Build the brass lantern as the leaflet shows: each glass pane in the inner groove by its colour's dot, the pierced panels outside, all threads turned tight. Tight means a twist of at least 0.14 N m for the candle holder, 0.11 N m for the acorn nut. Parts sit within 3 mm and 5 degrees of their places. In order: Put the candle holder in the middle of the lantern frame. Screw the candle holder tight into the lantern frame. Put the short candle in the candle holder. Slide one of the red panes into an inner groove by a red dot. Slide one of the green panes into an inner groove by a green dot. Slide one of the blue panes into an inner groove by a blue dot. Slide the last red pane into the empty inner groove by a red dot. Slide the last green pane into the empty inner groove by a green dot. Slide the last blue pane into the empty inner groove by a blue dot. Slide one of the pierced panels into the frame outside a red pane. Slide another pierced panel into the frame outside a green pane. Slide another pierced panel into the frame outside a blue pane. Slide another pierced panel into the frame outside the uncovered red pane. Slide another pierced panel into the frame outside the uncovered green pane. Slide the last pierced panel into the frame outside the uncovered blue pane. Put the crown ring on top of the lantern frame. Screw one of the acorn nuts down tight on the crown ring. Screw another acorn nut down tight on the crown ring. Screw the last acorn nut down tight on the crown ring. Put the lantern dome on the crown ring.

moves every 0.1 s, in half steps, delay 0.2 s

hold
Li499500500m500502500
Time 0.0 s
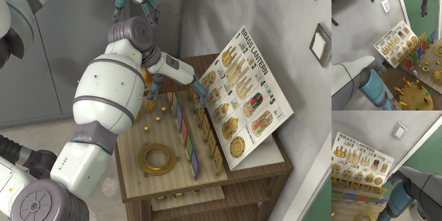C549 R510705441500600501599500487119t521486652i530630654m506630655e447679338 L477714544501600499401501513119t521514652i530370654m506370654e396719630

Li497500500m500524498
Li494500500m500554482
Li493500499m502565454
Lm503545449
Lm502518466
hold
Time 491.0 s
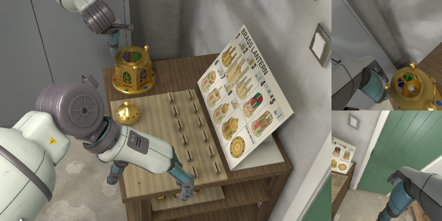C549 R493671352500600500599500486119t521486652i530630654m506630655e395632266 L458742539501600500500500400011t521464653i523420655m509446593e379660588

hold
hold
L500498500
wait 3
L500504500t500496500i500505500
L500506500498504500500t500494500i500507500
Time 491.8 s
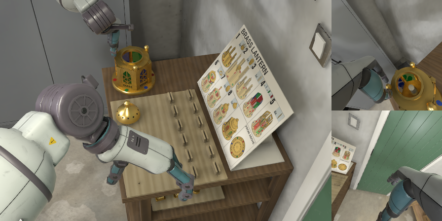C549 R493671352500600500599500486119t521486652i530630654m506630655e395632266 L458742539501600500500500400011t521464653i523420655m509446593e379660588

L500504500498508500500i501507500
L498500502500514500500t500499499i500503499
L500500500500526500500t501494498i501507497m500500498
L500500500500538500500t501489497i502511496m500501496
L500498500500554498500t501487497i502513496e457476522
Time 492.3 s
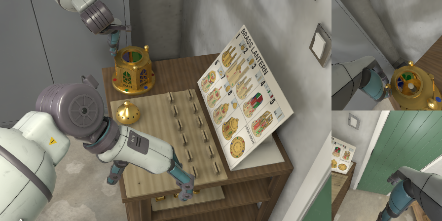C549 R493671352500600500599500486119t521486652i530630654m506630655e395632266 L458743539500600499487499401004t521460653i524425655m508446593e376659589

L500498500500568498500t501487496m500500496
L500498502498586498500t501487496i502514496m500500496
L500500502498600498500m500500496e398466534
L500498500498604498500t502487496m500500496
L498498500498600498500
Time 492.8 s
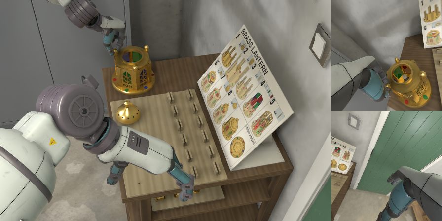C549 R493671352500600500599500486119t521486652i530630654m506630655e395632266 L458743539499600500420500441002t521459653i524426655m509446585e359652597

L500500500497590496500m500500496e426474517
L500500500495578497500
L500500500496570499500m500499497
L500500500496560501500
L500498498496554501500e502466502
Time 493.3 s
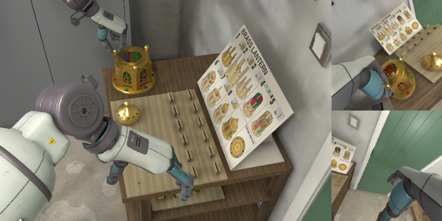C549 R493671352500600500599500486119t521486652i530630654m506630655e395632266 L458743539501600501400501508002t522458653i524426655m509446581e343645600

L500500498498550500500m500499498
L500500500498544500500e522462496
L500498500498542500500
L500498500500542500500e516500497
L500500500500544502500e504528501
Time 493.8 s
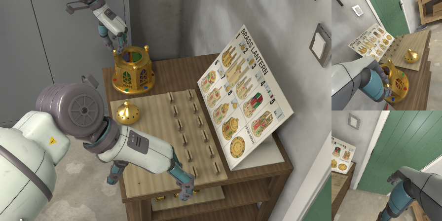C549 R493671352500600500599500486119t521486652i530630654m506630655e395632266 L459743539502600500416501554003t521459653i524426655m509444578e347637600

L500500500498546502500e504546499
L500498500498552500500
L500498500500560500500
L500500500500568500500
L502500498500578502500
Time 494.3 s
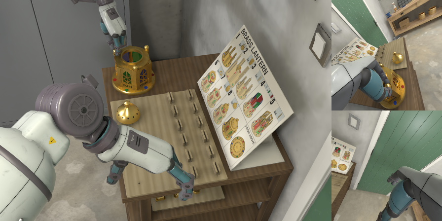C549 R493671352500600500599500486119t521486652i530630654m506630655e395632266 L459743539502600500447501585003t521458653i524426655m509444578e350645599

L502500498500588502500
L500500498500596502500e591512472
L500500500502600502500
L500498498502604502500e601500460
L500500498504606501500
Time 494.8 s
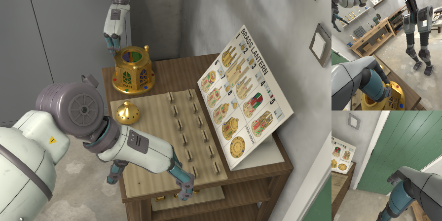C549 R493671353500600500599500486119t521486652i530630654m506630655e395632266 L459743538502600498537501593003t521459653i524426655m509444578e370651593

L500500500504608501500e592492455
L500498500505608503500e587474454
L500498500506608501500e576468458
L500498500506598501500
L500498500506566501500
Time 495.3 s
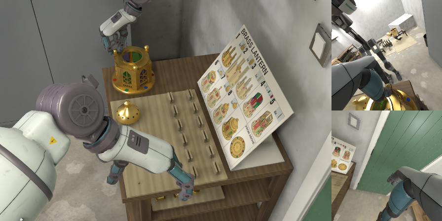C549 R494671352500600500599500486119t521486652i530630654m506630655e395632266 L458743538502600497596499528003t522459653i524426655m509444578e392647583

L500498500504538501500e520486486
L500498502504526499500
L500498500504520499500
L500498500504512499500
hold
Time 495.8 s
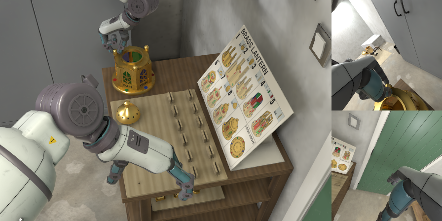C549 R493671352500600500599500486119t521486652i530630654m506630655e395632266 L458743538501600498599499488003t522459653i524427655m509444578e397645580

hold
L500498502500498500500t500488497i502512496
L500498502500494500500t500495499i501505499
L500496500500488500500t501500500i500499500
L500494500500478500500t501501500
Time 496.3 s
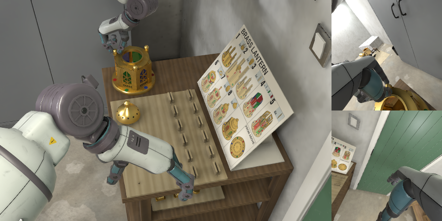C549 R493671352500600500599500486119t521486652i530630654m506630655e395632266 L458743538501600499599499488003t522459653i524426655m509444578e397645580

L500496502500462500500
L500500502500444500500t500501500i500500499e482506513
L500500500500422500500t500502500i500498500
L502500500500402500500t500505500i499495500e449512531
L500500502498394500500t500504500i499496500
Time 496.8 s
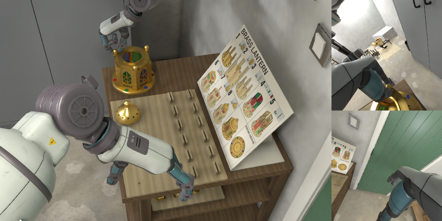C549 R494671352500600500599500486119t521486652i530630654m506630655e395632266 L458742538501600500591499541007t522462653i524424655m509444578e392647583

L501498504498392498500t500502500i500497500m500500502e418508543
L498500502498392498500i500499500m500501509
L500498502497394496500t499499500m500501506e400496542
L498500502497396496500m500503506
L500498502497400496500m500502505e400488534
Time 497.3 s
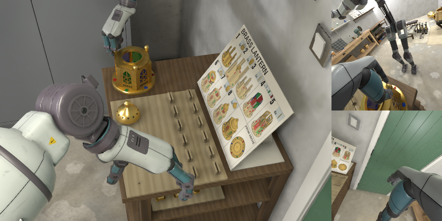C549 R493671352500600500599500486119t521486652i530630654m506630655e395632266 L459742539500600501514499599011t522464653i523420655m509446585e371648593

L498500500497408496500
L498498500497416496500m500500503e424482519
L498498500497426496500m500499502
L500498500499436496500m500499502
L498502498499444496500m500499502
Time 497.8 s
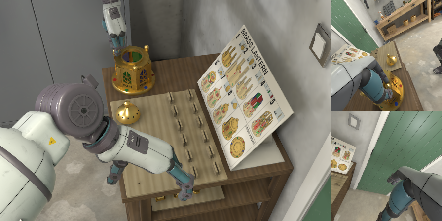C549 R493671352500600500599500486119t521486652i530630654m506630655e395632266 L459742539500600500443500582010t521464653i523420655m509447590e351644599

L500498500499450496500m500499502e476478504
L498500500500454498500
L500500498500456498500e480502503
L498500498500456500500
L498500498502454500500
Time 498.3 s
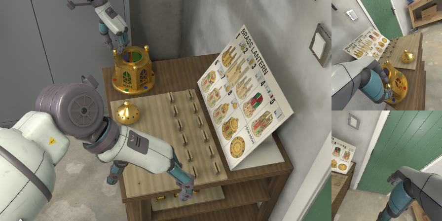C549 R493671352500600500599500486119t521486652i530630654m506630655e395632266 L459742539500600499412501547010t521464653i523421655m509446593e344640600

L500500500502450498500
L500502500502446500500
L500500500502440500500
L502500500502432500500i499498500e522522496
L502500498502424500500
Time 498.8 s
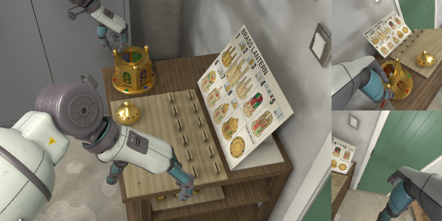C549 R493671352500600500599500486119t521486652i530630654m506630655e395632266 L458742539500600499400500493010t521464653i523420655m509446593e342647600

L500500498502412500500e563526487
L498502498502402500500
L500502498502396502500e605530471
L499502496503394504500
L499502496503408504500e601530462
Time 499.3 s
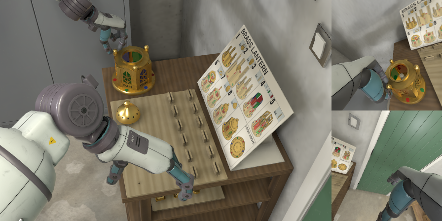C549 R493671352500600500599500486119t521486652i530630654m506630655e395632266 L458742539502600497443499418011t521464653i523419655m509446593e359654596

L499502496505428505500
L500502498503446506500
L497504496501458504500
L498506498503472504500
L498504498503488504500
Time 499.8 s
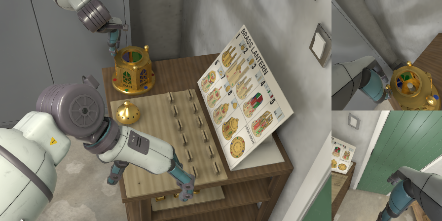C549 R493671352500600500599500486119t521486652i530630654m506630655e395632266 L458742539502600498494498400011t521464653i523419655m509446593e376661589

hold
hold
hold
L500500500t500497500i500503500
L502502500500504500500t500495500i501504500
L502502500500508500500i501504500
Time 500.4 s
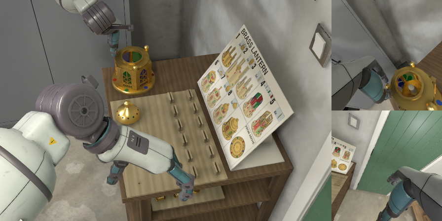C549 R493671352500600500599500486119t521486652i530630654m506630655e395632266 L458743539501600499499499400010t521464653i523420655m509446593e378662588

L500500500500514502500t500496500i501504500e495488505
L500500500500526500500t500501500i500502500
L500500500500538500500t500496499i500504499m500500499
L498500502498554500500t501490497i501509497m500500496
L500498502498568498500t501486496i502512496e436470529
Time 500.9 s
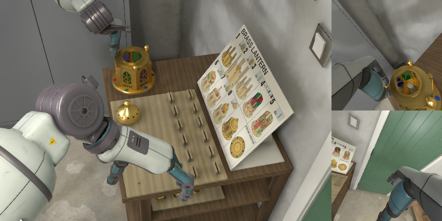C549 R493671352500600500599500486119t521486652i530630654m506630655e395632266 L458743539500600500479500402004t522460653i524424655m509446593e375660590

L498498502498586498500m500500496
L498498502498600498500t501486496i502512496m500500496e398466534
L500498502498604498500m500500496
L500498502498602498500m500500496e405468525
L500498502495590497500m500500496
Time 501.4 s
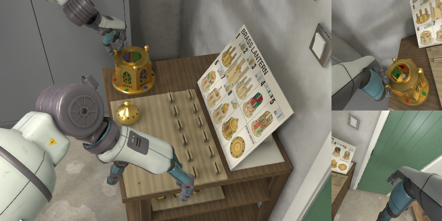C549 R493671352500600500599500486119t521486652i530630654m506630655e395632266 L458743539499600500420499440002t522458653i524426654m509446587e354652598

L500498502495578497500
L500500502496570499500m500500496e472474505
L500498502496562499500
L502498500496554499500
L502500500498550498500t500487496m500499499e514466500
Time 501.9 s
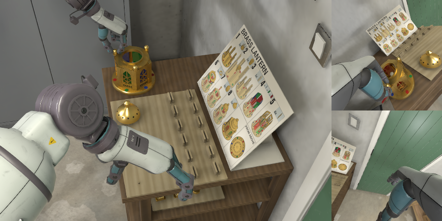C549 R493671352500600500599500486119t521486652i530630654m506630655e395632266 L458743539500600500402500519002t523458653i524425654m509446580e343644600

L502498502498548500500
L502498502498544500500
L504498501498544500500e512506498
L504498499498546500500e508532499
L504500499498548500500e510546496
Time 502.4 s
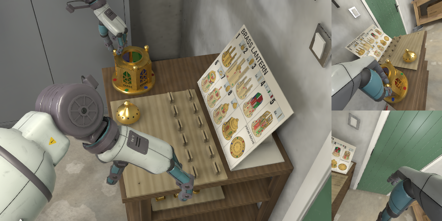C549 R493671352500600500599500486119t521486652i530630654m506630655e395632266 L459743539501600500419500559003t522458653i524426654m509445579e346639600

L504500499498554500500
L504498499498562500500
L504500499498572502500
L504500497500582502500
L504498497500590502500e583516477
